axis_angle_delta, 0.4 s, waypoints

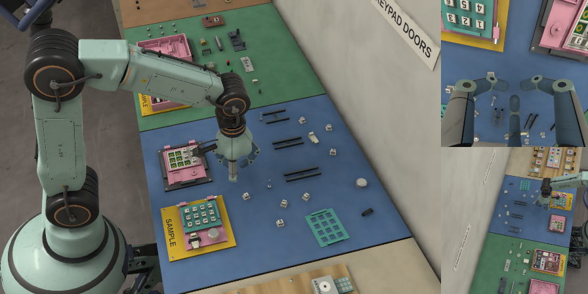R 383 -2 55, 1 2 -100, 32 95 2, 22, tips 0 -19 133, 17 9 133, -16 10 133. Base. Camera 239 -706 936, 10 66 -74, 97 -22 -6

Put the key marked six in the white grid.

position: 9.7 -9.6 -1.1; rotation: -0.02 0.02 -1.00 15.9; gripper: 2.2; thumb: 0.0 0.0 0.0; index: 0.0 0.0 0.0; middle: 0.1 0.0 0.0
base: 0.0 0.0 0.0
